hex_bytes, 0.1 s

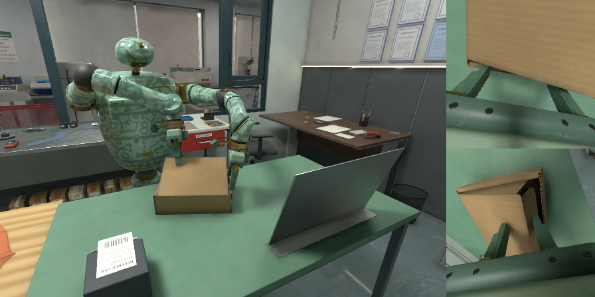R -166 341 793, 11 96 -26, -6 27 96, 42. L 32 388 735, -16 99 -1, -1 1 100, 99. Base. Camera 475, 0 34 94, 100 -1 0

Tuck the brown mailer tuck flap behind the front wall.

8007FF8007F07FF803A6B800800800800800800185800800800
